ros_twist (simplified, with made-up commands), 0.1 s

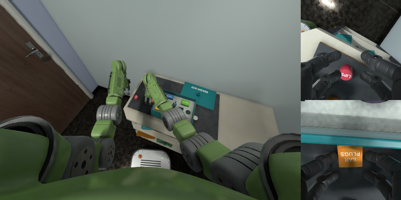R 563 42 45, 0 0 -100, -98 21 0, 43, tips 19 -29 147, 18 30 147, -18 30 147, -18 -30 147. L 586 237 115, 0 0 -100, 99 17 0, 30, tips 18 23 146, 18 -23 146, -18 -24 147, -18 23 146. Base. Camera 103 6 790, 52 4 -85, 7 -100 0

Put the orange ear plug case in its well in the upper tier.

right_twist: {linear: {x: 0.001, y: 0.000, z: -0.012}, angular: {x: 0.00, y: 0.00, z: 0.00}}
right_gripper: {position: 0.034}
right_thumb: {thumb_x: 0.000, thumb_y: 0.012, thumb_z: 0.000}
right_index: {index_x: 0.000, index_y: -0.010, index_z: 0.000}
right_middle: {middle_x: 0.000, middle_y: -0.010, middle_z: 0.000}
right_ring: {ring_x: 0.000, ring_y: 0.010, ring_z: 0.000}
left_twist: {linear: {x: 0.000, y: 0.000, z: 0.000}, angular: {x: 0.00, y: 0.00, z: 0.00}}
left_gripper: {position: 0.030}
left_thumb: {thumb_x: 0.000, thumb_y: 0.000, thumb_z: 0.000}
left_index: {index_x: 0.000, index_y: 0.000, index_z: 0.000}
left_middle: {middle_x: 0.000, middle_y: 0.000, middle_z: 0.000}
left_ring: {ring_x: 0.000, ring_y: 0.000, ring_z: 0.000}
cmd_vel: {linear: {x: 0.000, y: 0.000}, angular: {z: 0.00}}
